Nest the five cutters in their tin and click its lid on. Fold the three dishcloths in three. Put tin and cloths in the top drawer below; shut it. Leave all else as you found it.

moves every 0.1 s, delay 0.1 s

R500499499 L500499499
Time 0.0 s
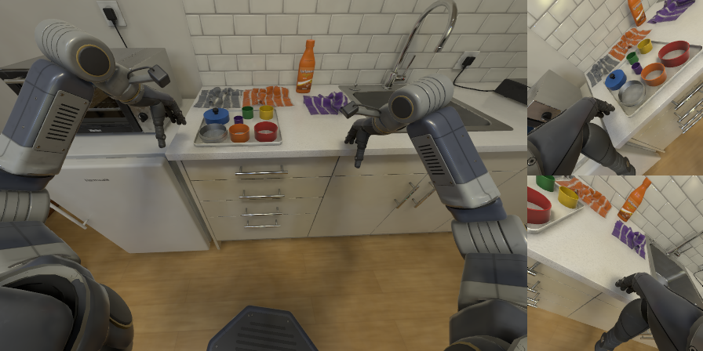C545 R569582361500600500512500599096t515488623i521606624m504606625r487607622l472604602e607578287 L435565362500600500488500401096t515512623i521394624m504394625r487393622l472396602e388562293 E507546

R500498499 L500498499
R500495499e500496500 L500495499e501496501
R501491499e500491500 L500491499e500491501
R501487499e500487500 L501486498e500487500
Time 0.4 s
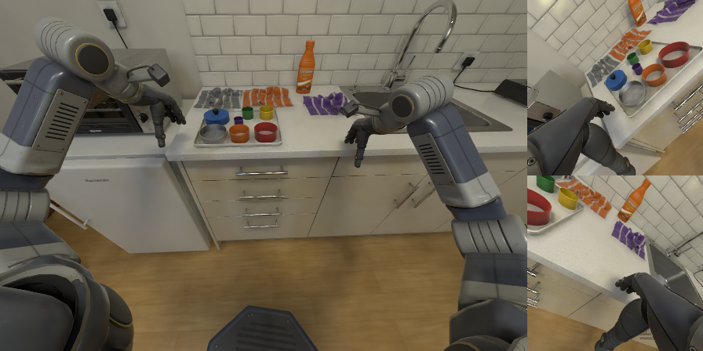C545 R569582361500600500512500599096t515488623i521606624m504606625r487607622l472604602e607578287 L435564362500600500488500401096t515512623i521394624m504394625r487393622l472396602e388562293 E507546

R500483499e499484500 L500482498e501483501
R500478499e499480501 L500479499e501480501
R500475498e499478502 L500476499e501478502
R500476499e500479501 L501476499e501478502
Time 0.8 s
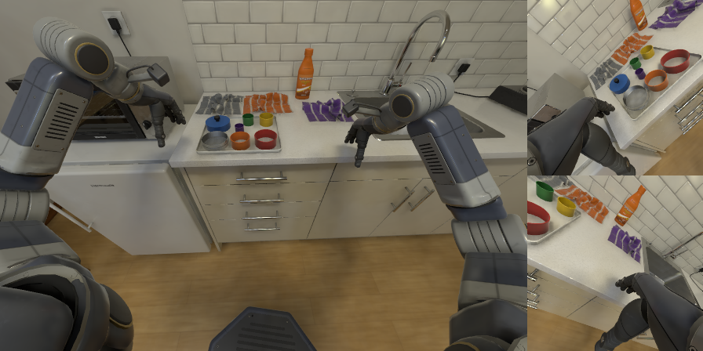C545 R569581361500600500512500599096t515488623i521606624m504606625r487607622l472604602e607578287 L435564362500600500488500401096t515512623i521394624m504394625r487393622l472396602e388563293 E507546

R500478499e500479501 L501478499e501479502
R500481499e500482500 L500481499e501482501
R501481499e499482500 L500481499e501482501
R500480499e500480500 L501479499e501480501
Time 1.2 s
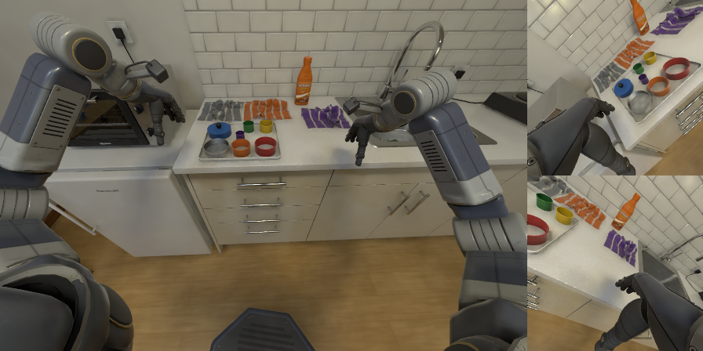C545 R569580361500600500512500599096t515488623i521606624m504606625r487607622l472604602e606578288 L435563362500600500488500401096t515512623i521394624m504394625r487393622l472396602e388562294 E507546

R500481499e500481500 L501480499e500481501
R501480499e499481501 L500480499e501481501
R500480499e499481500 L500480499e500481500
R500479498e500480500 L500479498e500480500
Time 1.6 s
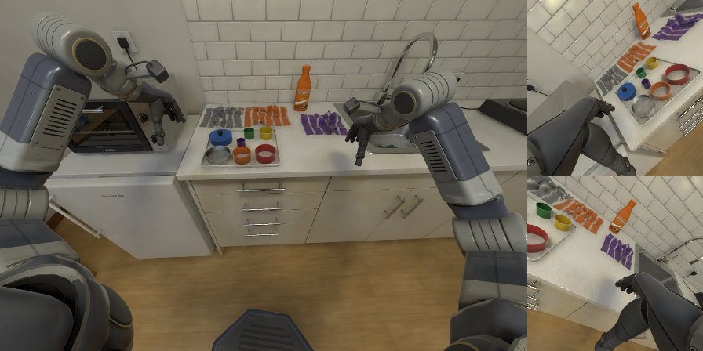C545 R569580361500600500512500599096t515488623i521606624m504606625r487607622l472604602e606578287 L435563362500600500488500401096t515512623i521394624m504394625r487393622l472396602e388562294 E507546

R500480498e500481500 L500480498e500481501
R500480499e500481500 L500481499e501482501
R500479499e499480501 L501480499e501480501
R501480499e499481500 L501480499e501480501
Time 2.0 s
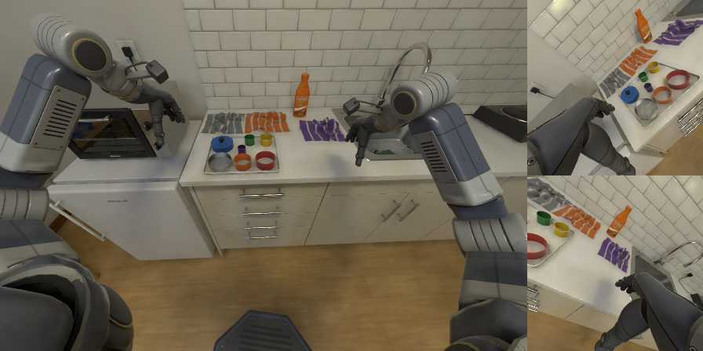C545 R569580361500600500512500599096t515488623i521606624m504606625r487607622l472604602e607578287 L435563362500600500488500401096t515512623i521394624m504394625r487393622l472396602e388562294 E507546

R501479499e500479500 L500477499e501479501
R500478499e500478501 L500477498e501478501
R500480499e499481501 L500480498e501481501
R500481498e499481500 L500481499e501481501
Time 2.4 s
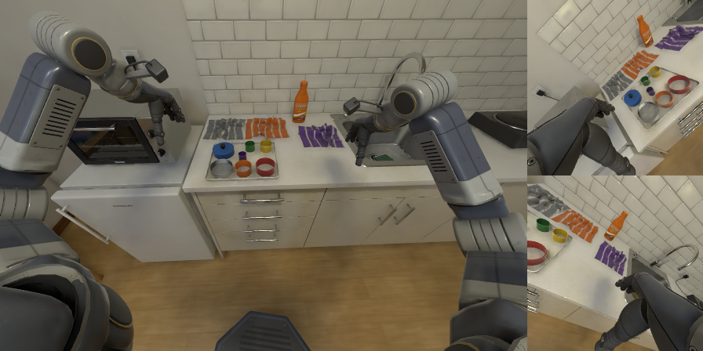C545 R569580361500600500512500599096t515488623i521606624m504606625r487607622l472604602e607577287 L435563362500600500488500401096t515512623i521394624m504394625r487393622l472396602e388562294 E507546

R500479499e500479500 L501479499e501479501
R500478499e500479501 L501479498e501479501
R500480498e499482501 L500480498e501481501
R500481498e499482500 L500480499e501481501
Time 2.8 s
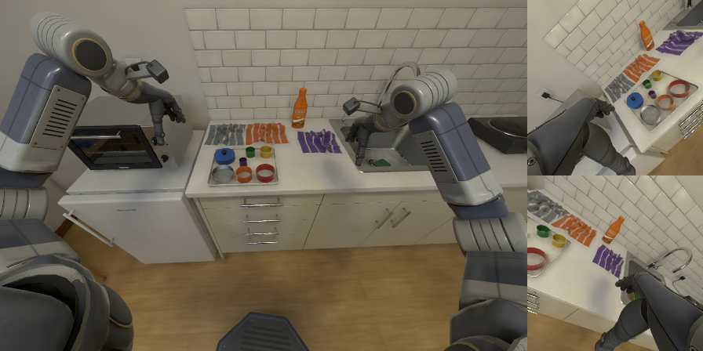C545 R569580361500600500512500599096t515488623i521606624m504606625r487607622l472604602e607577287 L435563361500600500488500401096t515512623i521394624m504394625r487393622l472396602e388562293 E507546

R500479499e500479500 L500479499e501479501
R501479499e500479500 L500480499e501480501
R501482499e500482499 L500482499e500482500
R500487499e500485499 L501486498e500485499
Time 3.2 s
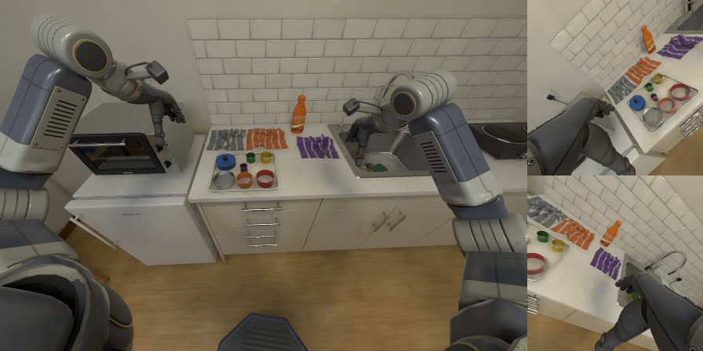C545 R569581361500600500512500599096t515488623i521606624m504606625r487607622l472604602e607578287 L435563362500600500488500401096t515512623i521394624m504394625r487393622l472396602e388562293 E507546

R500491499e500491499 L500491498e500490500
L500496499
L500498499
hold
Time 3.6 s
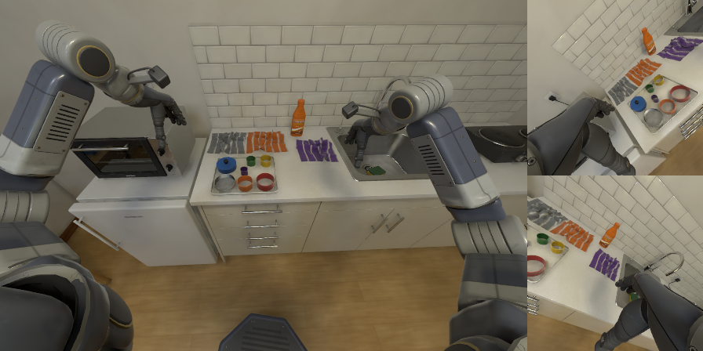C545 R569582361500600500512500599096t515488623i521606624m504606625r487607622l472604602e607578287 L435565362500600500488500401096t515512623i521394624m504394625r487393622l472396602e388562293 E507546

hold
hold
B501500501
B507500503
B516500507
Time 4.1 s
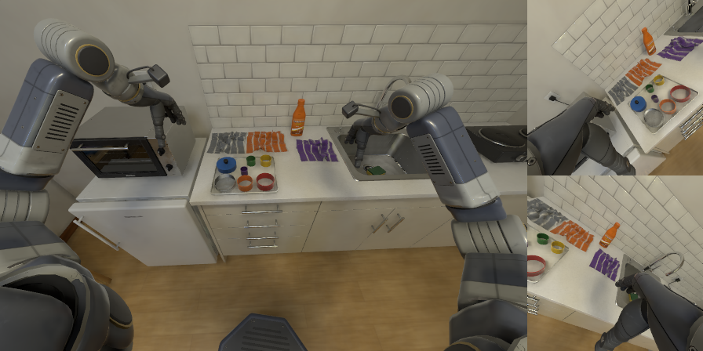C545 R569582361500600500512500599096t515488623i521606624m504606625r487607622l472604602e607578287 L435565362500600500488500401096t515512623i521394624m504394625r487393622l472396602e388562293 E507546

B525500511
B533501515
B541501518
R500500500 B546501520
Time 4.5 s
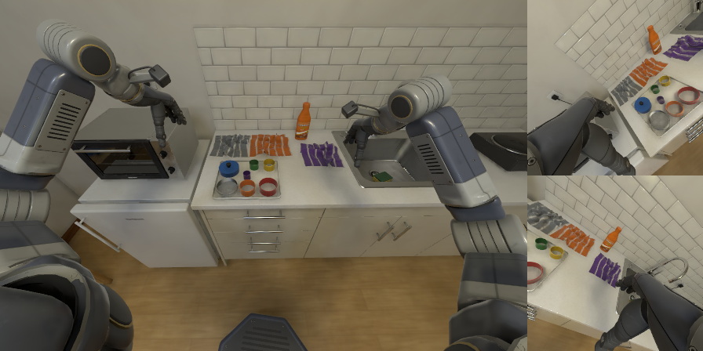C545 R569582362500600500512500599096t515488623i521606624m504606625r487607622l472604602e606578288 L435564362500600500488500401096t515512623i521394624m504394625r487393622l472396602e388562295 E507546

B548501522
B548501522
B547501521
B544501520
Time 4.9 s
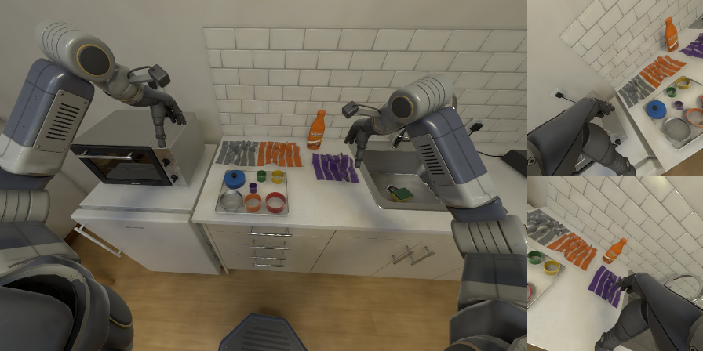C545 R569582361500600500512500599096t515488623i521606624m504606625r487607622l472604602e606578286 L435565362500600500488500401096t515512623i521394624m504394625r487393622l472396602e388562293 E507546

B539501518
B533501515
B525501511
B515500507
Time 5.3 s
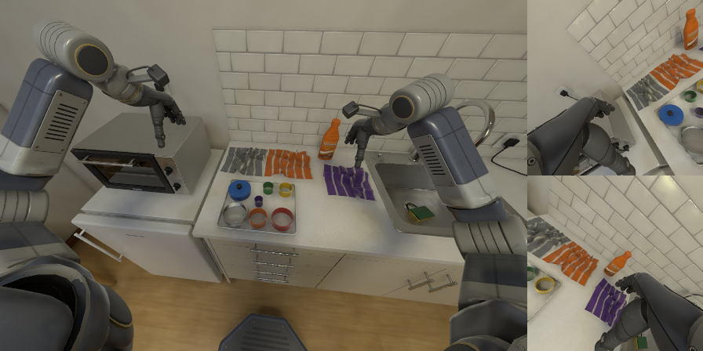C545 R569582360500600500512500599096t515488623i521606624m504606625r487607622l472604602e607578286 L435565361500600499488499401096t515512623i521394624m504394625r487393622l472396602e388562292 E507546

hold
hold
hold
hold
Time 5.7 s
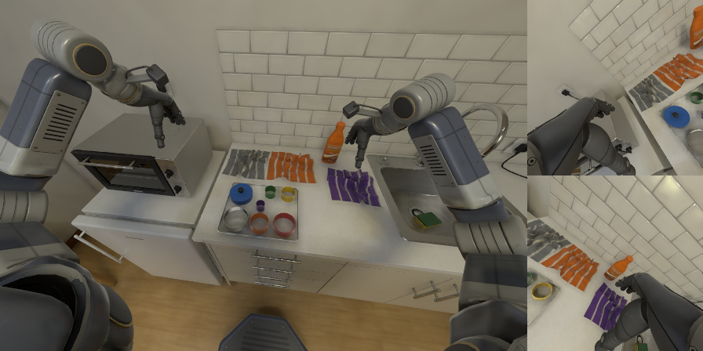C545 R569582360500600500512500599096t515488623i521606624m504606625r487607622l472604602e607578286 L435564361500600500488500401096t515512623i521394624m504394625r487393622l472396602e387562292 E507546

hold
hold
hold
hold
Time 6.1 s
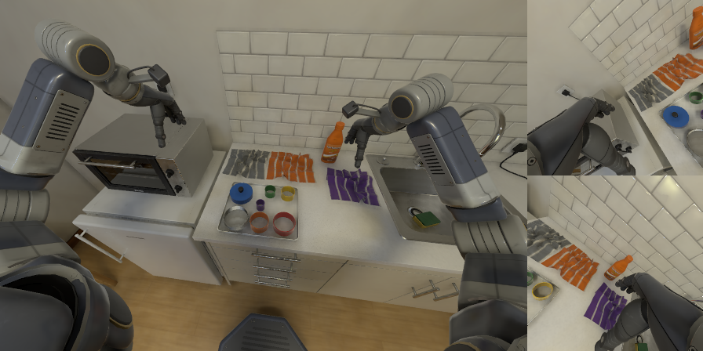C545 R569582361500600500512500599096t515488623i521606624m504606625r487607622l472604602e607578287 L435565362500600500488500401096t515512623i521394624m504394625r487393622l472396602e388562293 E507546

hold
hold
E499501
E489510
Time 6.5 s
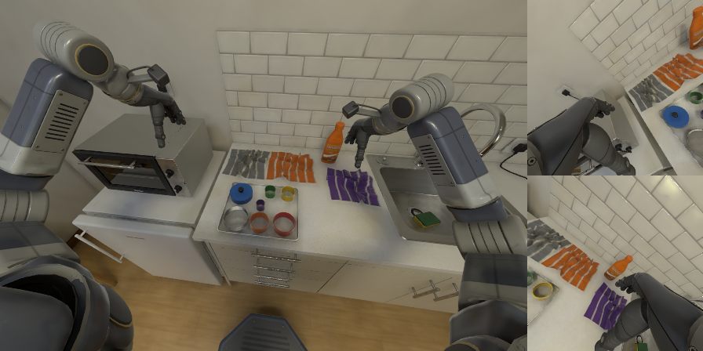C545 R569582361500600500512500599096t515488623i521606624m504606625r487607622l472604602e607578287 L435564361500600500488500401096t515512623i521394624m504394625r487393622l472396602e388562293 E507546

E475522
E470526
E478519
hold
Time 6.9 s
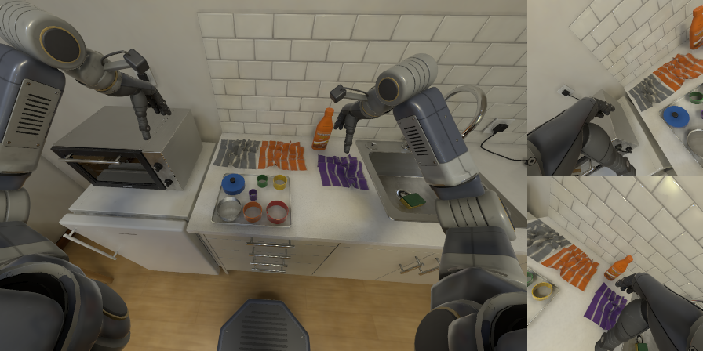C549 R559581367500600500504500600096t515488623i521606624m504606625r487607622l472604602e602577296 L425563357500600500496500400096t515512623i521394624m504394625r487393622l472396602e383561285 E502550

hold
hold
hold
hold
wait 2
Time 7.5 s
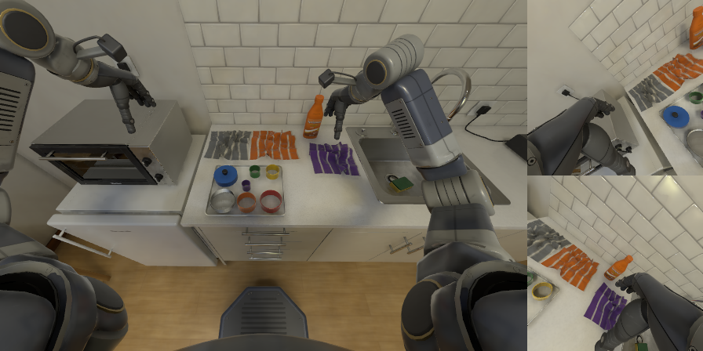C551 R553580370500600500500500600096t515488623i521606624m504606625r487607622l472604602e599576301 L420563354500600500500500400096t515512623i521394624m504394625r487393622l472396602e381560281 E500552

Lr500504501
Li501500500m501500500r500524499l501512505
Li502500500m502500500r501557481l504543504
Li502500500r502559455l507562480
Lr503537450l505549456
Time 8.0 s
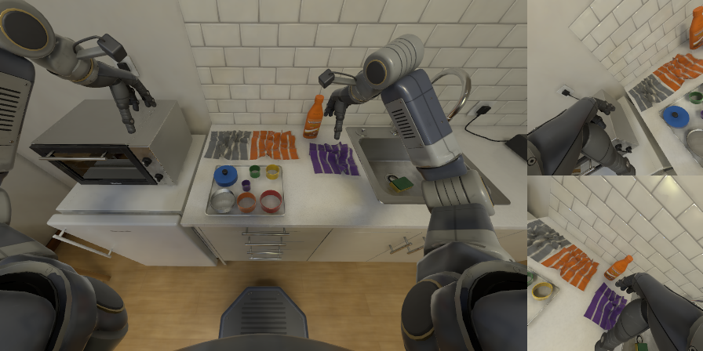C551 R553580370500600500500500600096t515488623i521606624m504606625r487607622l472604602e599576301 L420563354500600500500500400096t515512623i522395624m505394625r488438612l474427609e381560281 E500552

Lr501511469l502521458
Lr501501490l500501476
Lr500500495l501499493
L502501499t500495501i501509501m500506500r500499495l501499497
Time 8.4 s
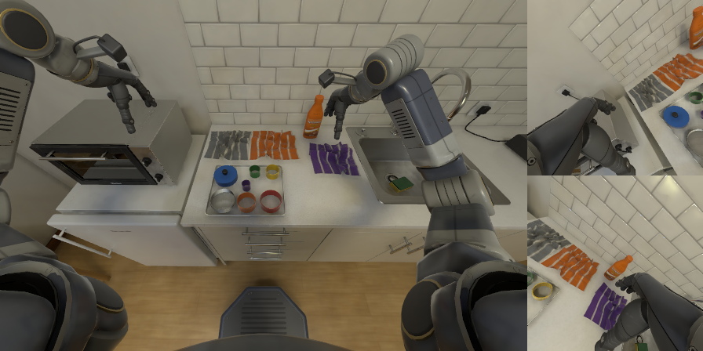C551 R553580370500600500500500600096t515488623i521606624m504606625r487607622l472604602e599576301 L420563354500600500500500400096t515512623i523394624m506394625r490461571l478461562e381560281 E500552

L506505499500501500500t500488501i501515501m500512500
L512510499500502500500t500488501i500514500m500512500l500500499
L520517500500503500500t500487500i500511500m500512500
L525522501500504500500t500488500i500511500m500512500
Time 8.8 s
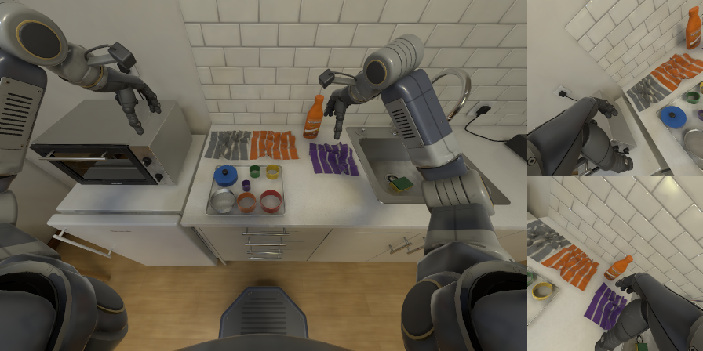C551 R553580370500600500500500600096t515488623i521606624m504606625r487607622l472604602e599576301 L424566355500600500498500400077t515500624i524410625m506406625r490460566l479461560e382562281 E500552

L527524501500505500500t500488500i500506500m500512500
L527524500501505500500t500495500i500505500m500505500
L527525500501504500500t500496500m500504500e506512506
L527525500500504500500i500503500m500501500l500500499
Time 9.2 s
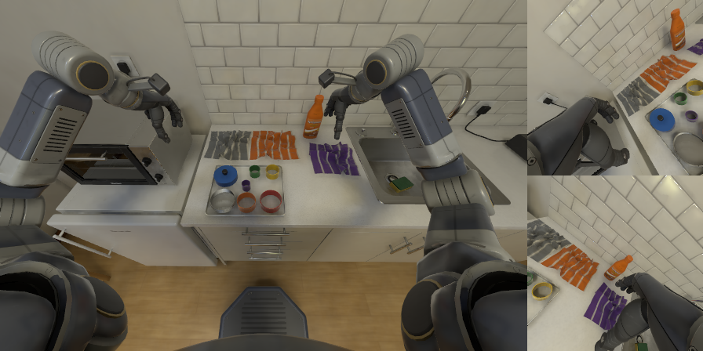C551 R553580370500600500500500600096t515488623i521606624m504606625r487607622l472604602e599576301 L436577355500600500491500400056t515489624i524419625m506418625r490460566l479461560e384569284 E500552

L527524500500504500500t500501500i500501500l501500500
L527524500500505500500t500498500i500501500m500501500
L526524501500505500500t500499500i500499500
L526524501500504500500
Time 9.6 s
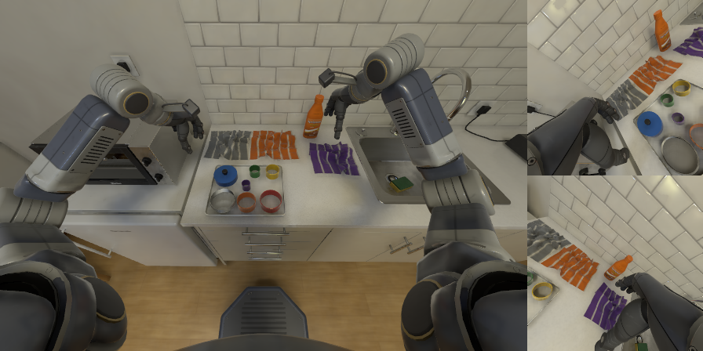C551 R553580370500600500500500600096t515488623i521606624m504606625r487607622l472604602e599576301 L448589356500600500484500401053t515487624i524421625m506419625r490460566l479461560e388574288 E500552

L526524500500504500500
L527524500501505499500e511511507
L527525500501505500500e511510507
L526525500500504500500e512511508
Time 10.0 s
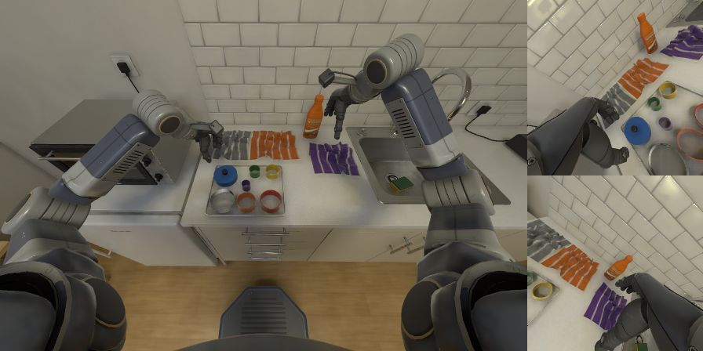C551 R553580370500600500500500600096t515488623i521606624m504606625r487607622l472604602e599576301 L458599357500600500478500402052t515487624i524420625m506420625r490460566l479461560e393579291 E500552

L526524501500504500500e513511508
L526524501500504500500e514511508
L526524500500504500500e514511508
L525525500501504500500e513512506
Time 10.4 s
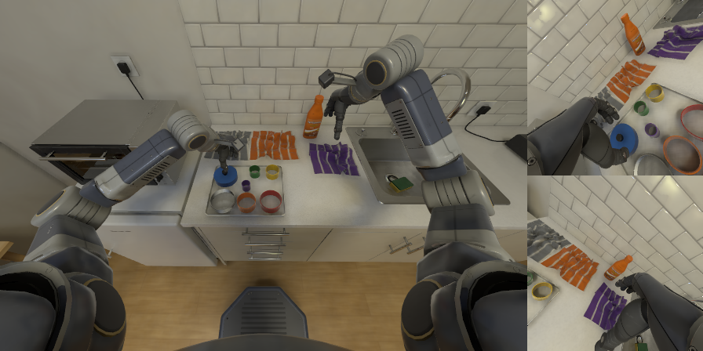C551 R553580370500600500500500600096t515488623i521606624m504606625r487607622l472604602e599576301 L470610358500600500472499404052t515487624i524420625m506420625r490460566l479461560e398585295 E500552

L522526500501504499500e513512504
L517528500500503499500
L511530500500502500500
L506530499
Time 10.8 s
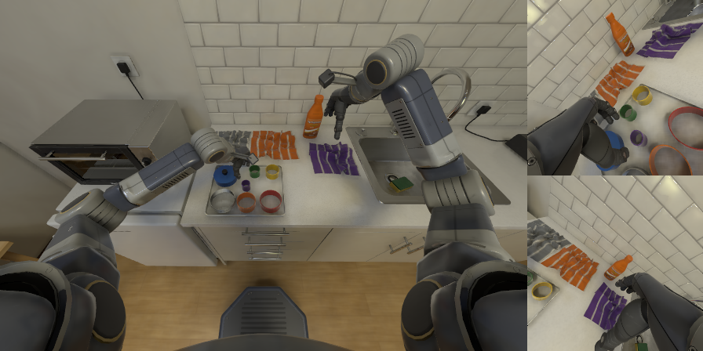C551 R553580370500600500500500600096t515488623i521606624m504606625r487607622l472604602e599576301 L480624358500600500466500406052t515487624i524420625m506420625r490460566l479461560e403590296 E500552

L501523499
L499515499
L499506499
hold
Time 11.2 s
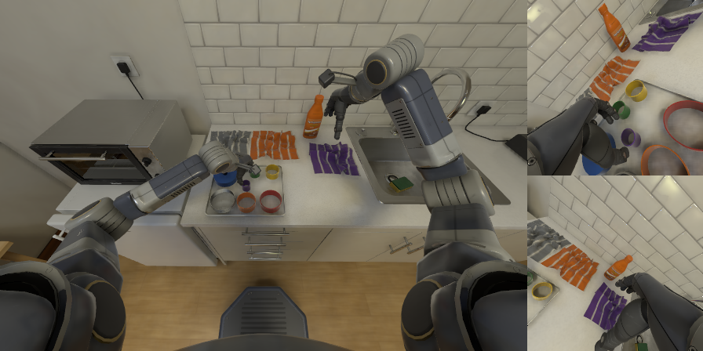C551 R553580370500600500500500600096t515488623i521606624m504606625r487607622l472604602e599576301 L481633359500600500466500406052t515487624i524420625m506420625r490460566l479461560e405595294 E500552

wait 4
L500499498
hold
hold
L499503499
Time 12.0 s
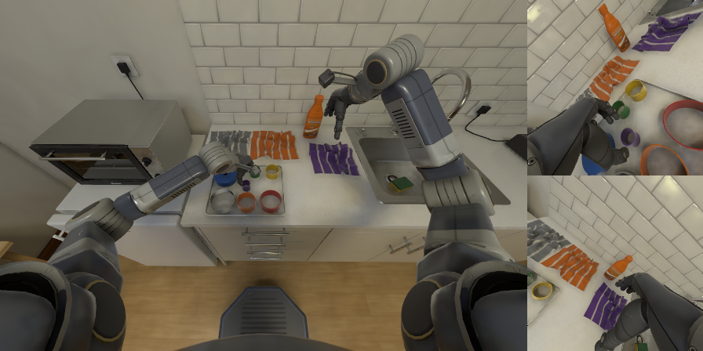C551 R553580370500600500500500600096t515488623i521606624m504606625r487607622l472604602e599576301 L481633358500600500466500406052t515487624i524420625m506420625r490460566l479461560e405596294 E500552

L499507499e499501499
L499513499e500503497
L499517499e501506495
L499519499e502508495
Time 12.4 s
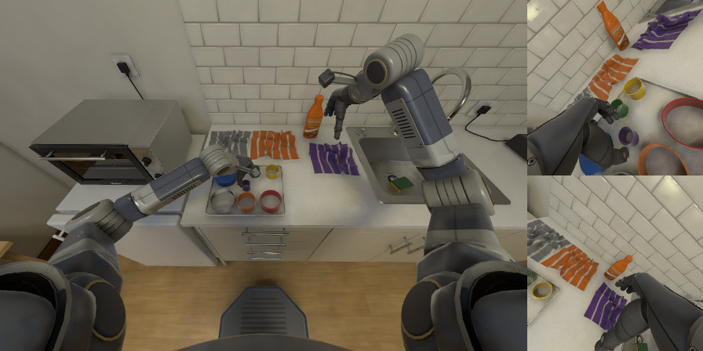C551 R553580370500600500500500600096t515488623i521606624m504606625r487607622l472604602e599576301 L481637358500600500466500406052t515487624i524420625m506420625r490460566l479461560e405596293 E500552

L499519499e502508495
L500514499
L500509499
L500504500
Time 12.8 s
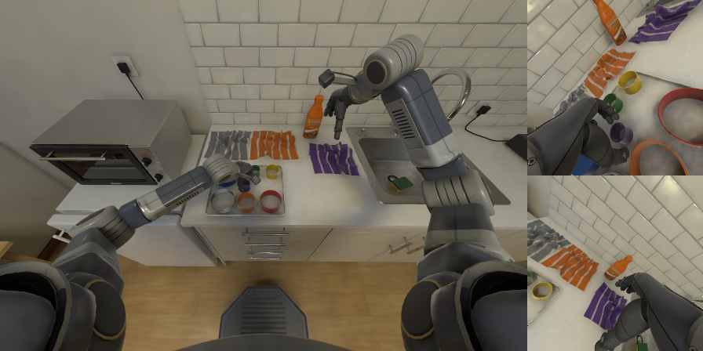C551 R553580370500600500500500600096t515488623i521606624m504606625r487607622l472604602e599576301 L481645358500600500466500406052t515487624i524420625m506420625r490460566l479461560e406600290 E500552

L499501499
hold
hold
Lt500496500i500504500m501504500
Lt500495500i500505500m501505500
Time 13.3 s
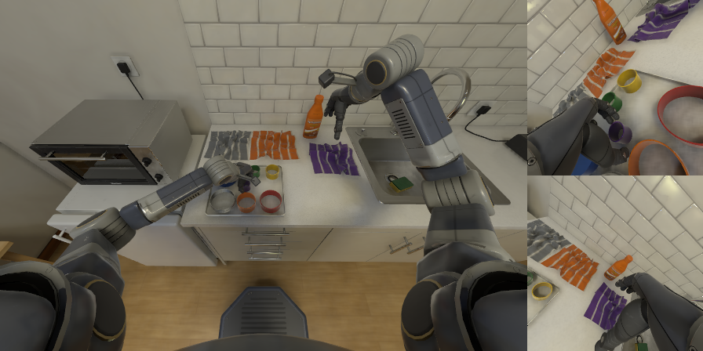C551 R553580370500600500500500600096t515488623i521606624m504606625r487607622l472604602e599576301 L481646358500600500466500406052t515487624i524420625m506420625r490460566l479461560e406600290 E500552

Li500505500m500505500
Lt500496500i500505500m500505500
Lt500496500i500505500m500505500
Lt500496500i500505500m500505500
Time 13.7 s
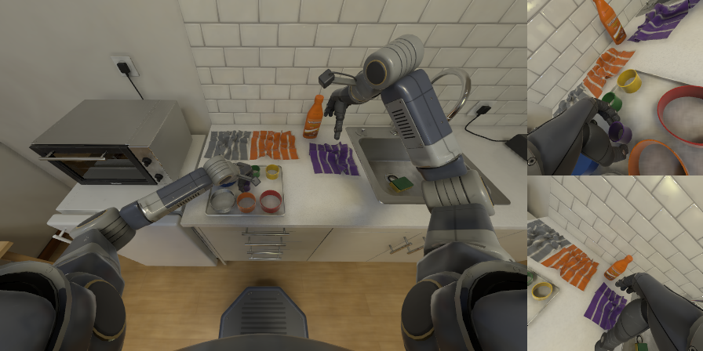C551 R553580370500600500500500600096t515488623i521606624m504606625r487607622l472604602e599576301 L481646358500600500466500406041t515482624i524426625m506426625r490460566l479461560e406600290 E500552

Lt500496500i500505500m500505500
Lt500496500i500505500m500505500
Lt500501500i500501500m500502500
Lt500495499i500501499m500502499
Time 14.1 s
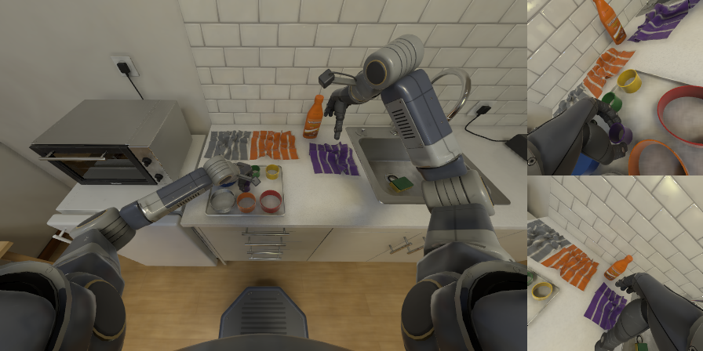C551 R553580370500600500500500600096t515488623i521606624m504606625r487607622l472604602e599576301 L481646358500600500466500406033t515479625i524431626m506431626r490460566l479461560e406600290 E500552

Lt500490498i499503499m500503498r500500497l500500498
Lt501488498i499504499m500504498l500500497
Li499505499m500505498r500500497
Lr500500497l501500497
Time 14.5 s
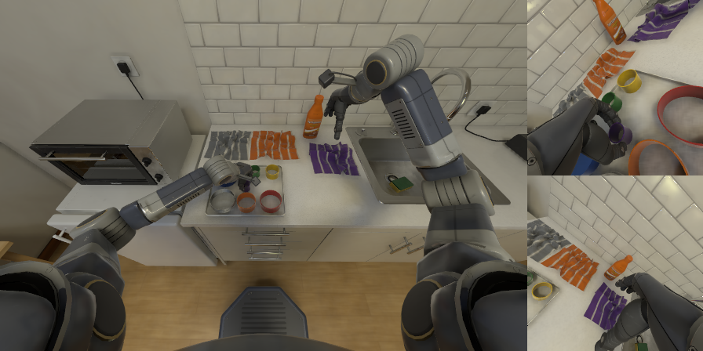C551 R553580370500600500500500600096t515488623i521606624m504606625r487607622l472604602e599576301 L481646358500600500466500406031t515477624i524431625m507431625r490460564l479461558e406600290 E500552

Lr500500497
Lr500500497l501499498
Lr500500497l500500498
L500499499
L500494499r500499497l500500498
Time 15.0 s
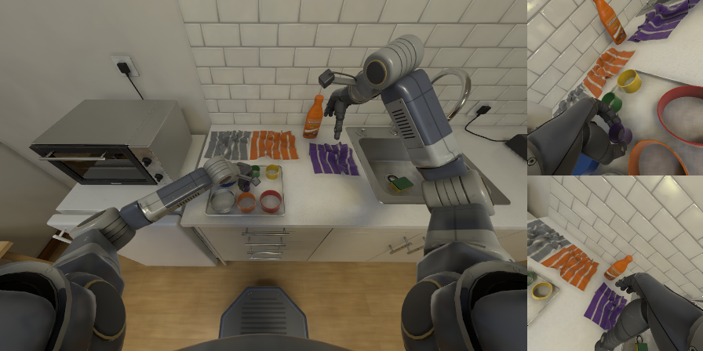C551 R553580370500600500500500600096t515488623i521606624m504606625r487607622l472604602e599576301 L481646358500600500466500406031t515477624i524431625m507431625r490460560l479460554e406600290 E500552

L500487499
L500479499
L499473499r500499499l500499499
L495475495e494489504
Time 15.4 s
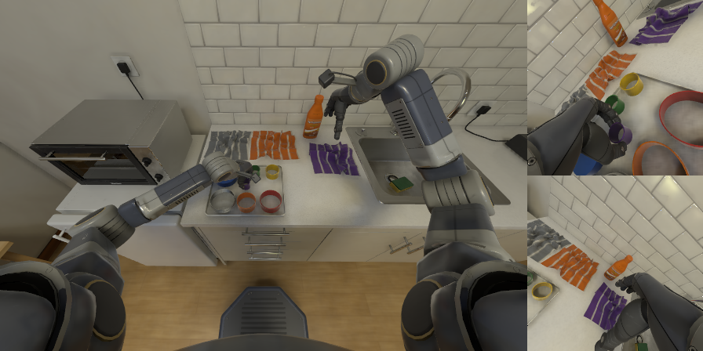C551 R553580370500600500500500600096t515488623i521606624m504606625r487607622l472604602e599576301 L481641358500600500466500406031t515477624i524431625m507431625r490459557l479460552e406599291 E500552

L490481492e490492498
L484489487r499498499l500499499e486497489
L479495483e483501482
L476499481e481504476
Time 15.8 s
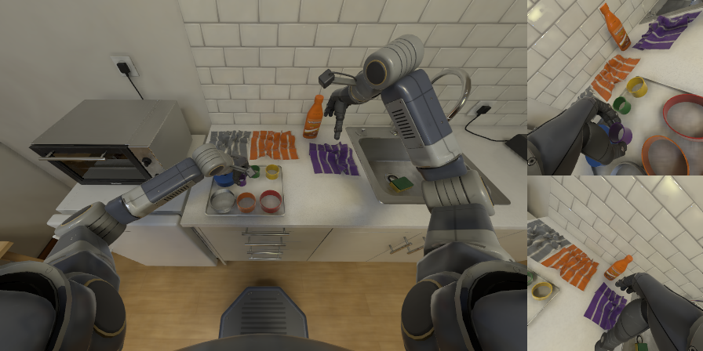C551 R553580370500600500500500600096t515488623i521606624m504606625r487607622l472604602e599576301 L477632355500600500466500406031t515477624i524431625m507431625r490458556l478459551e401596290 E500552

L475500480e482504474
L475500480e483502473
L477501481e485502473
L480504484e489503475
